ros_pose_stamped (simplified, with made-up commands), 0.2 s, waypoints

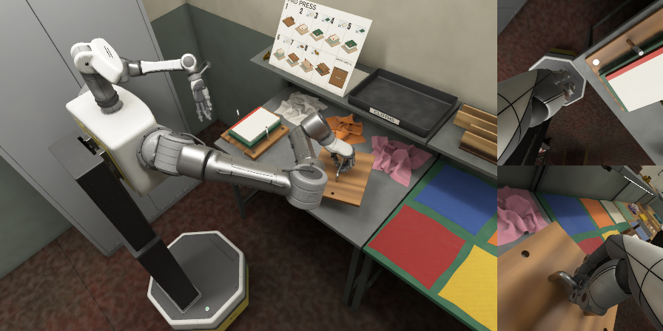R 611 -467 975, -7 -2 -100, 45 -89 -2, 5, tips 17 40 134, 24 61 135, 8 60 135, -11 58 131. L 513 179 1016, -10 -95 -30, 23 -31 92, 19, tips 30 -105 101, 28 -152 109, 6 -128 133, -19 -156 105. Base. Camera -156 -923 2050, 38 53 -76, 70 -70 -14
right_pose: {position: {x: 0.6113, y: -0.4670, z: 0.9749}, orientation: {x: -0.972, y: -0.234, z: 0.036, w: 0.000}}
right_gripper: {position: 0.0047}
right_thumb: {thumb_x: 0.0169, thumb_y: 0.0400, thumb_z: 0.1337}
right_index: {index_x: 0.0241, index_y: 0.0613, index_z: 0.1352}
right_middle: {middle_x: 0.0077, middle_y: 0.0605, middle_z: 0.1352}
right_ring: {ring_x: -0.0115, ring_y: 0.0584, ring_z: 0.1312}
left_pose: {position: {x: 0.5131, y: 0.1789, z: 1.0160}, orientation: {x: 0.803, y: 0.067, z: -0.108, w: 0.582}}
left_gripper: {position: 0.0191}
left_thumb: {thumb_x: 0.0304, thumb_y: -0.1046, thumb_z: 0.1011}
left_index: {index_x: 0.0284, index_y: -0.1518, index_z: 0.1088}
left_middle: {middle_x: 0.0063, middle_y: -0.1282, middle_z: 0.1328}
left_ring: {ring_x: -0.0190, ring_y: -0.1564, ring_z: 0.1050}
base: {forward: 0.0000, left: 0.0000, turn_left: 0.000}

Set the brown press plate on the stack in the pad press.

right_pose: {position: {x: 0.6128, y: -0.4299, z: 0.9873}, orientation: {x: -0.956, y: -0.292, z: 0.040, w: 0.002}}
right_gripper: {position: 0.0000}
right_thumb: {thumb_x: 0.0158, thumb_y: 0.0705, thumb_z: 0.1198}
right_index: {index_x: 0.0219, index_y: 0.0437, index_z: 0.1276}
right_middle: {middle_x: 0.0058, middle_y: 0.0498, middle_z: 0.1295}
right_ring: {ring_x: -0.0111, ring_y: 0.0538, ring_z: 0.1296}
left_pose: {position: {x: 0.5129, y: 0.1790, z: 1.0162}, orientation: {x: 0.803, y: 0.066, z: -0.108, w: 0.583}}
left_gripper: {position: 0.0194}
left_thumb: {thumb_x: 0.0307, thumb_y: -0.1041, thumb_z: 0.1011}
left_index: {index_x: 0.0289, index_y: -0.1552, index_z: 0.1043}
left_middle: {middle_x: 0.0063, middle_y: -0.1283, middle_z: 0.1328}
left_ring: {ring_x: -0.0189, ring_y: -0.1567, ring_z: 0.1057}
base: {forward: 0.0001, left: 0.0000, turn_left: 0.000}
